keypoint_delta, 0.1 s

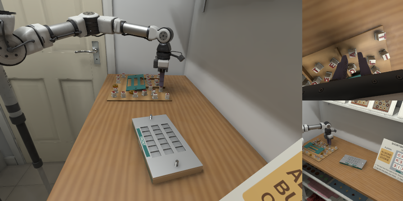R 67 273 740, 1 100 0, -5 0 -100, 26. Base. Camera 329, 2 45 89, 100 -5 0

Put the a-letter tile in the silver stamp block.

R500516500503500500497500500
